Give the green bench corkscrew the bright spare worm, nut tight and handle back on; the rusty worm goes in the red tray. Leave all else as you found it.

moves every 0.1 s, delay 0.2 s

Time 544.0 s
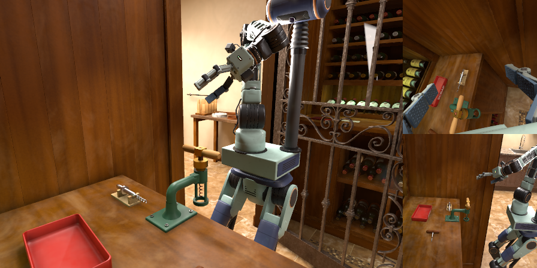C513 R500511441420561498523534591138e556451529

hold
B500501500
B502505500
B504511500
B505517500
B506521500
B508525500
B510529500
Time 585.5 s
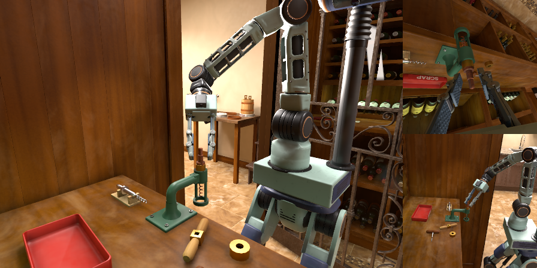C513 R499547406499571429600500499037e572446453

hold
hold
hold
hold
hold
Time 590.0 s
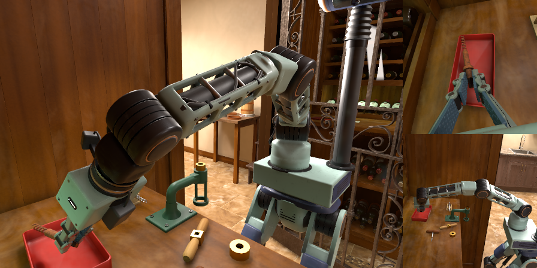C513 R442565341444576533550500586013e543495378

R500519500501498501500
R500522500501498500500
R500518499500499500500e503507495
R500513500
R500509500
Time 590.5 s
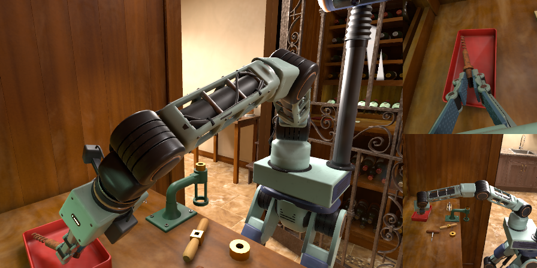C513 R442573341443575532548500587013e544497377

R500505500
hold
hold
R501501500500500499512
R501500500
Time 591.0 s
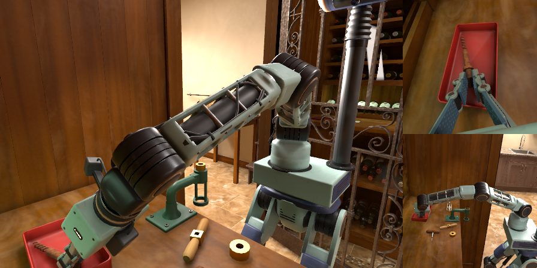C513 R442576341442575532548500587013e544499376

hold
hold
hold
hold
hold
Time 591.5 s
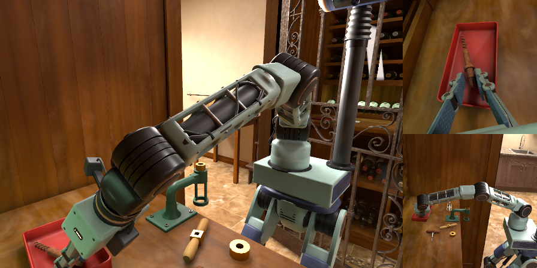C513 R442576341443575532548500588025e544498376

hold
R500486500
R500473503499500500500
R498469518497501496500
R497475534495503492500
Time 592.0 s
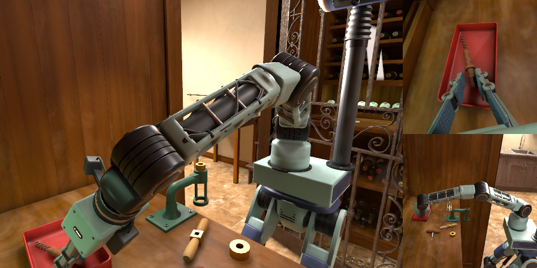C513 R442572341443575532548500588025e544495377

R495486547493504489500
R496493552491505488500
R496497555491505487500
R496499555491505487500
R496500555491505487500
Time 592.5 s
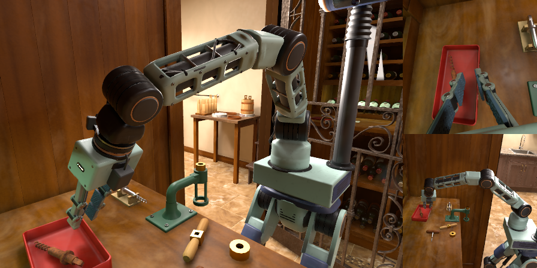C513 R441563362458587525554502584025e539477395

R496499555491505487503e482486535
R496499555491505486500e481491533
R496500555492505486500
R495500553492505487500
R496500550492504488500
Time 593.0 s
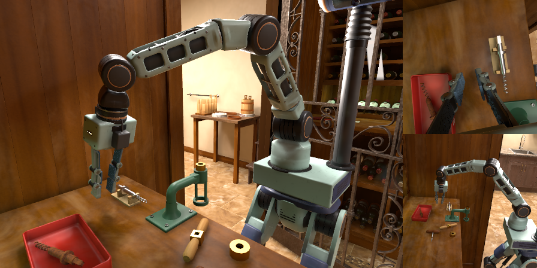C513 R439562392482598511562502579028e530469414

R498500540494503491500
R499500528496503494500
R499500514498502497500
hold
hold
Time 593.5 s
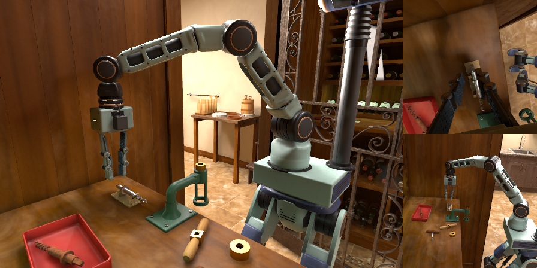C513 R438562413499600500567500574028e522470426

hold
R500509501
R500519503500501500500
R500522502
R499518501
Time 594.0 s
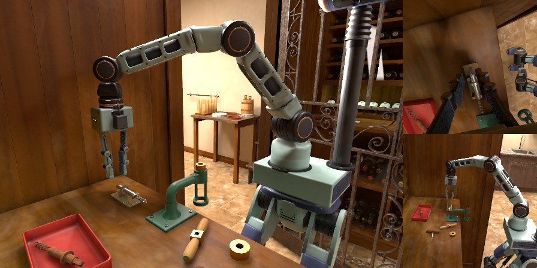C513 R438566414500600500568500574028e521471425

R500514500
R500510500
R500505500500500500500
hold
R500500500
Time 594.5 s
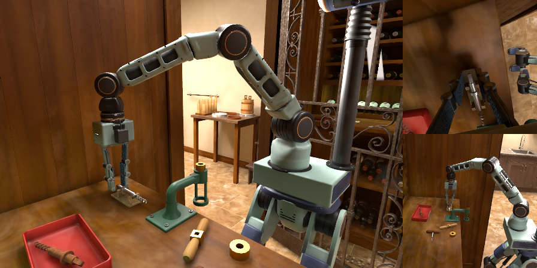C513 R438573414500600500568500573028e520472425

R500499500500500500472
hold
hold
hold
hold
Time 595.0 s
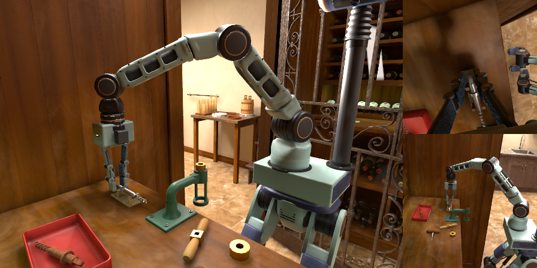C513 R438573414500600500568500573009e520472425

hold
hold
R500500500
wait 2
R500488500
R502474499501500501500
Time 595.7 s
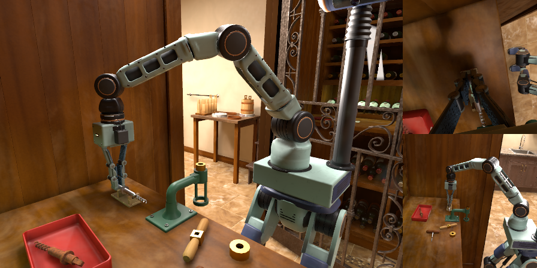C513 R438573414500600500568500573007e519472425

R510461498504500505500
R519456496508500509500
R524453495511500511500
R526452495512501512500e551474495
R527454495513501512500
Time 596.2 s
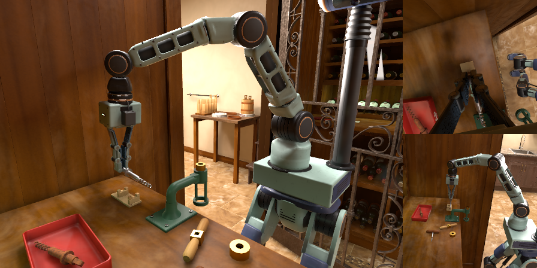C513 R444553412488599510568501574007e536461424

R529455494513500513500
R529461495513500513500
R530467495513501513500
R532473493513501513500
R534478493513501513500
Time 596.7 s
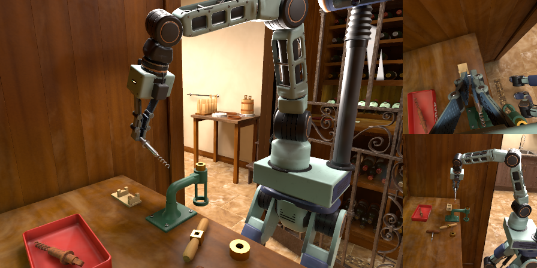C513 R461529409462586535568500573007e560451428

R534483494513501513500
R534487493513501513500
R534489492513501513500
R535490492513501513500
R535490492513501514500
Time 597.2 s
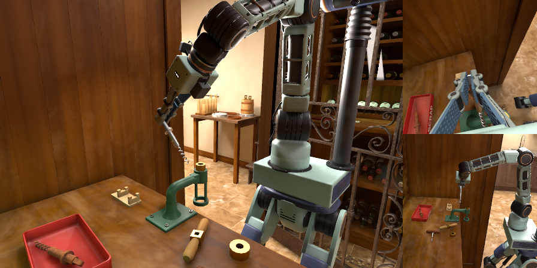C513 R478522406444565551568500573007e570448434

R535490493513500514500
R535491493514500513500
R534491493513501512500
R528493494510501510500
R518495496506501507500
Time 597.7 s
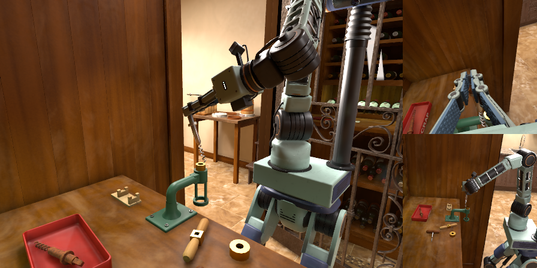C513 R497516402431535563567500574007e574449429

R509498499503501503500
hold
hold
hold
hold
R500501500503500503500
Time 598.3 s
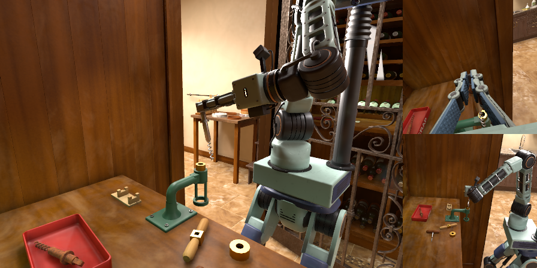C513 R502515401429527565568500573007e576450426

R499501500506500506500
R499502500507500508500
R499502501507500508500
R499502501507500507500
R500501500506500506500
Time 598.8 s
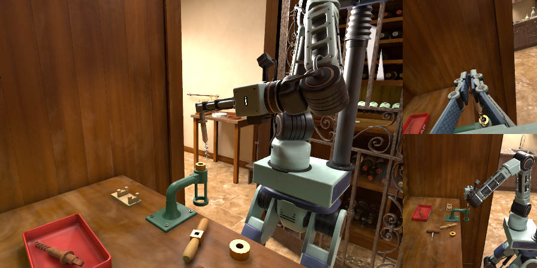C513 R501515401427513567568500574007e576452419

R500501500504500505500
R500501500503500504500
R499501500503501503500
R499502500503501503500
R500509501
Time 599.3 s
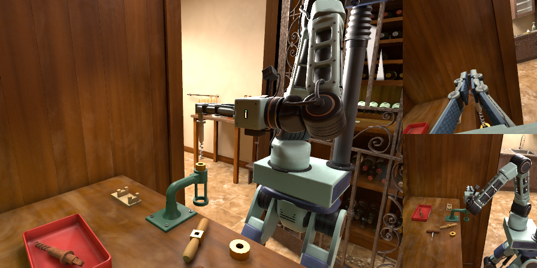C513 R501516401427501568568500573007e576455412

R501519501
R500529500
R500536499e503515474
R500538499
R501536499
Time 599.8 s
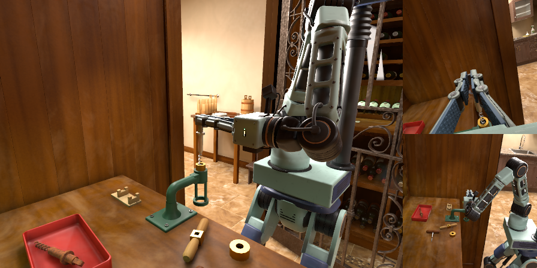C513 R501528401427498568568500573007e576460402

R500531500499499499500
R500525500
R500519500
R499513500
R500506500
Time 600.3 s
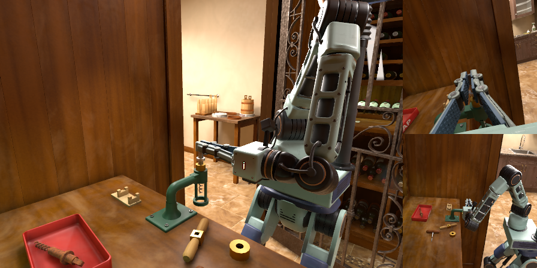C513 R501543401426499568568500574007e576468391

hold
hold
R500501500500500499527
R500500500
hold
hold
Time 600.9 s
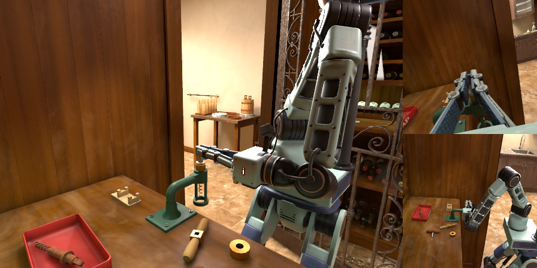C513 R501544401427499568568499573017e576469391

hold
hold
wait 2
R509501490498500499500
R517502480496500496504
R516503477493500492500
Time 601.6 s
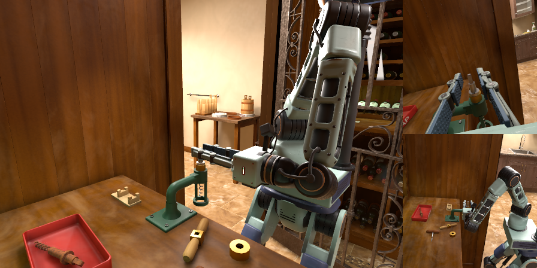C513 R501544401427499568568500573034e576469391

R510504479490500487507
R505505480488499485500
R505505480487499485503
R505506480487499485500
R505506480487499485503
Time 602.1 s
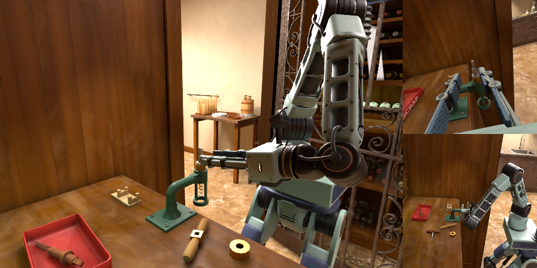C513 R508546389429525565567499574043e576462399

R505506480487499485500
R505506480487499485500
R505507480487499485503
R505508480487498485505
R505508480487498485500
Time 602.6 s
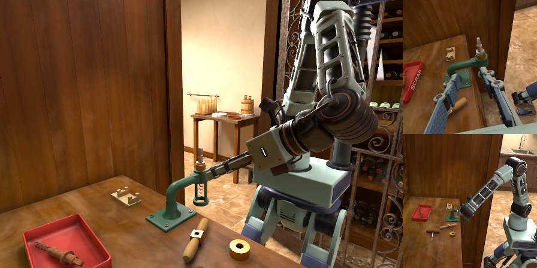C513 R510550378440559554566498575049e572457409

R505508481487499485500
R505510481487499484500
R505511481487499485500
R505512481487499485500
R505513481487499485500
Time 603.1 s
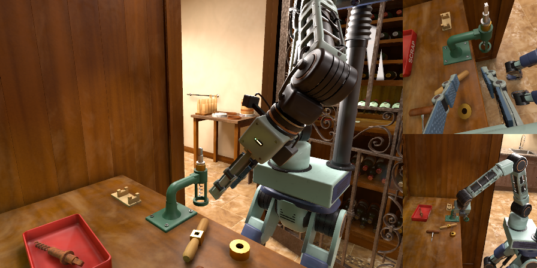C513 R513555367459584536564498577052e568454415

R505514481487499485500
R505514481487499485500
R505515481487499485500
R505514482488499485500
R504511486490499488500
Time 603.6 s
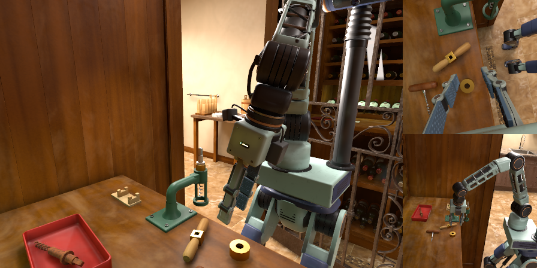C513 R516563356487599511562499578052e562454417

R503508491493499492500
R502504495496500496500
hold
hold
hold
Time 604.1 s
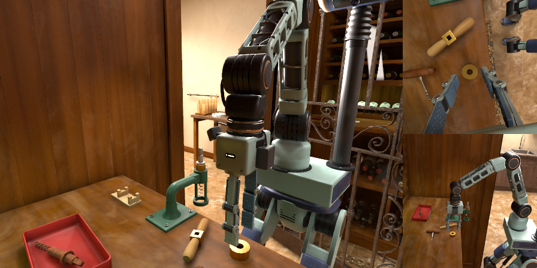C513 R518567351500600500562500579052e558455417

R500509501
R500518500
R500520500
R500517500
R500513501
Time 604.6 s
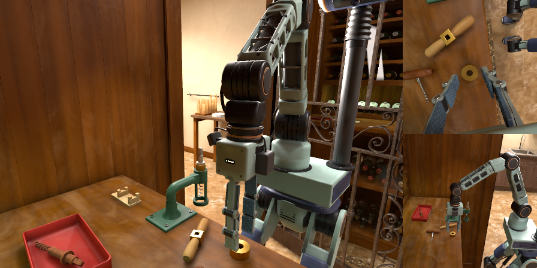C513 R518572351500600500562500579052e557456415

R500509500
R500505500
hold
R500500500
R500499500500499500460
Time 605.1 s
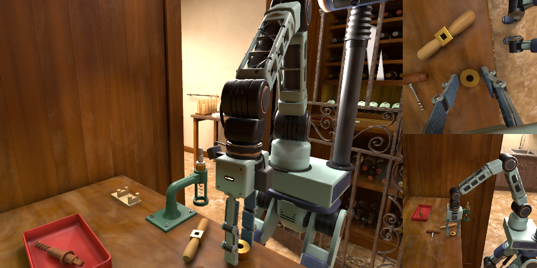C513 R518577351500600500562500579052e556457413

R500500500500499500460
R500500500500500500460
R500500500500500500460
R500500500500500500490
R500500500500500500490
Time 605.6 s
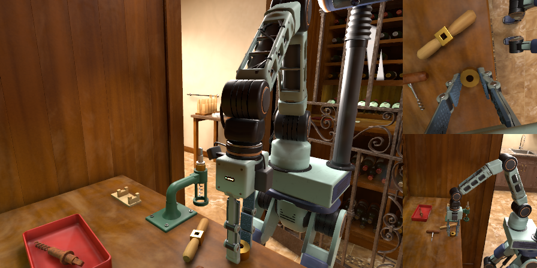C513 R518577351500600500561500579039e556457413

R500500500500500500490
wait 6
R500487500
R499474502500499500500
R496463510500493500500
R493461518500487500500
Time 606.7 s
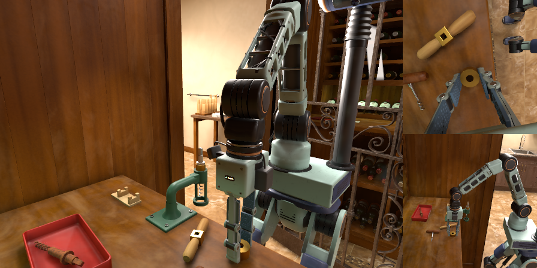C513 R518571352500600500561500579038e557456416

R492462522500484500500
R491463524501483500500
R491466526501482500500
R491469526501482500500
R490471528501483500500
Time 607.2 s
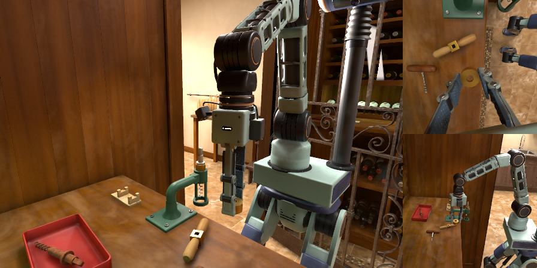C513 R514553362500600500539500592038e562450430

R489474529501483500500
R488478531500482500500
R488481533500482500500
R487485536501483500500
R486488538501482500500
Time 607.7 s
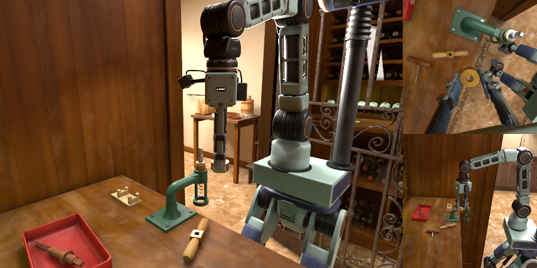C513 R508539378500600499506501600038e568447441

R486490539501482500500
R486493539501483500500
R488500533501485501500
R490508526501488500500
R494513514501494500500
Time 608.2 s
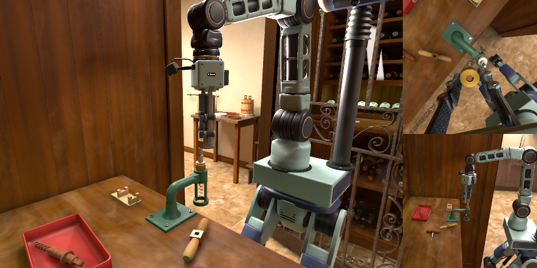C513 R500534400500600500471500596038e572446447

R498514504500498500500
R500509500
hold
hold
R500499499
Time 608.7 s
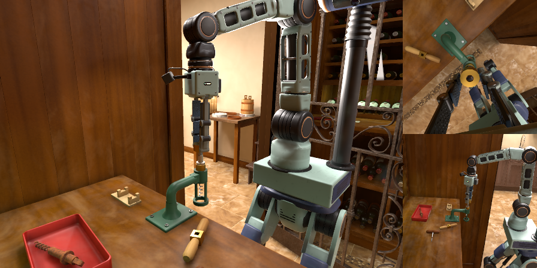C513 R499539403500600500466500594038e572446447

hold
hold
R500508500
R500517500
R500520500
R500516500
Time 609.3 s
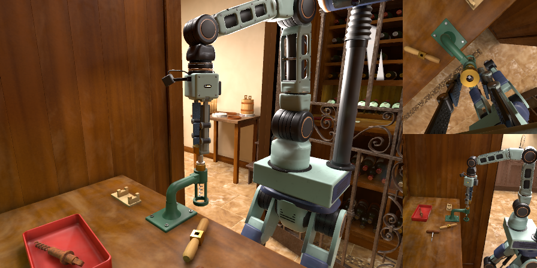C513 R499544403501600500466500594038e571447446

R500512500
R500509500
hold
R500501500
hold
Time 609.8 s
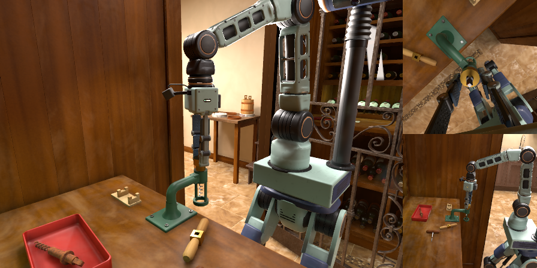C513 R499549403500600500466500594038e569447445

hold
R500501500500523500500
R500501500500546500500
R500501500500556500500
R500501500500556500500
R500501500499556500500
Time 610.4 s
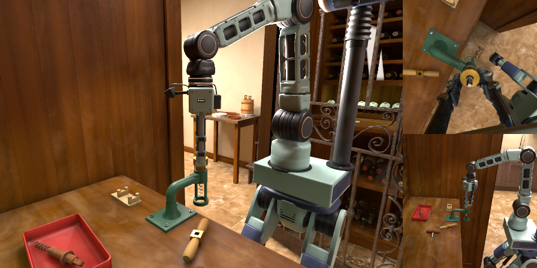C513 R499549403500600500520500598038e569447445

R500501500499556500500
R500501500499556500500
R500501500499557500500
R500501500499556500500
R500501500499556500500
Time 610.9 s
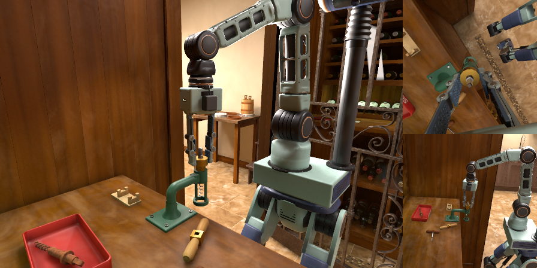C513 R499549403500600500595500532038e569447445

R500501500499557500500
R500501500499556500500
R500501500499556500500
R500501500500557500500
R500501500500556499500
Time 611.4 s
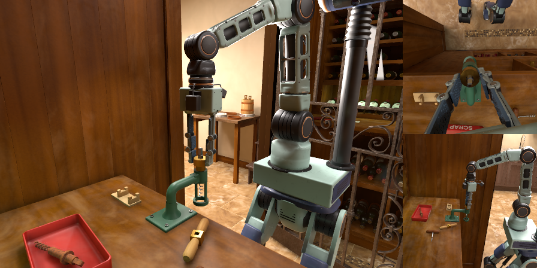C513 R499549403500600500575500434038e569447445

R500501500499556499500
R500501500499556500500
R500501500499555500500
R500501500499557500500
R500501500499556500500
